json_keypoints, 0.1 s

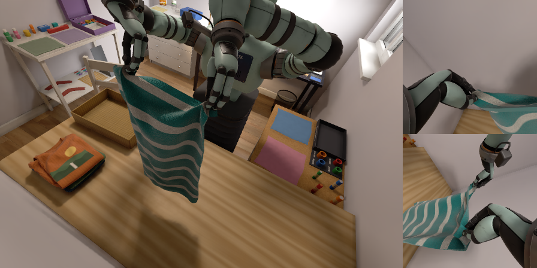R 602 -68 561, 43 0 -90, 26 96 13, 1, tips 12 35 103, 14 49 105, 3 49 104. L 602 130 561, 43 0 -91, -71 -63 -33, 0, tips 13 -37 103, 17 -50 105, 3 -48 104. Base. Camera 874 227 794, -62 -23 -75, -48 87 12
{"right": {"points": [550.8, -68.5, 669.8, 599.0, -78.4, 559.8, 604.6, -58.0, 562.5], "thumb": [11.7, 35.2, 103.0], "index": [13.5, 49.4, 104.7], "middle": [3.3, 48.9, 103.8]}, "left": {"points": [551.1, 129.4, 669.9, 595.1, 123.3, 558.0, 609.2, 135.8, 564.6], "thumb": [13.4, -36.5, 102.5], "index": [17.0, -49.9, 104.9], "middle": [3.2, -47.6, 104.3]}, "base": [0.0, 0.0, 0.000]}

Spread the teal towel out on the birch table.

{"right": {"points": [550.3, -68.7, 670.0, 598.9, -77.9, 560.2, 604.2, -58.8, 562.7], "thumb": [15.8, 57.2, 91.9], "index": [16.8, 33.5, 98.4], "middle": [3.8, 44.5, 101.6]}, "left": {"points": [550.7, 129.4, 670.3, 594.7, 123.2, 558.3, 608.8, 135.8, 565.0], "thumb": [16.2, -56.4, 92.5], "index": [16.7, -34.2, 98.2], "middle": [3.7, -40.9, 100.9]}}
